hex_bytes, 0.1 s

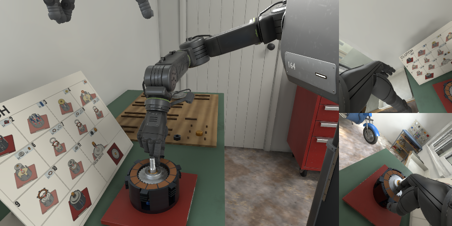R -35 324 489, 2 100 6, -24 6 -97, 12, tips 13 22 104, 13 56 105, 6 38 53, -9 36 47, -18 35 42. L -77 -10 299, 0 100 0, 100 0 5, 81, tips 13 10 103, 18 -89 104, 3 -90 105, -11 -90 102, -24 -88 86. Base. Camera 410, -1 38 92, 100 3 0

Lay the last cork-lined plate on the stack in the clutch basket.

800800800800800800DF47F47B18147F4853814800800800800800800800800800800800800800800800000800800800800800800800800800800800800800800800800800800
